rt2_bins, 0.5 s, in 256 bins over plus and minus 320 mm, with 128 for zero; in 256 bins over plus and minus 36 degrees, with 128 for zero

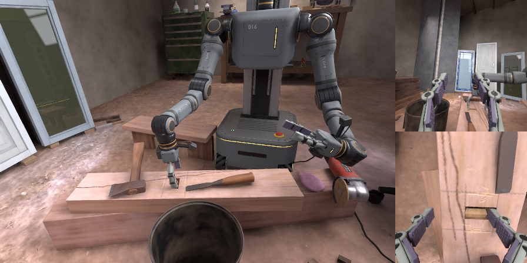R 566 -249 225, -7 9 -99, 95 31 -4, 105. L 538 142 458, 38 -81 44, -92 -38 9, 58. Camera 1165 88 741, -84 -33 -43, -34 94 -5

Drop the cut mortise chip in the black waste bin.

0 127 128 124 128 128 128 1 128 128 128 128 128 128 116
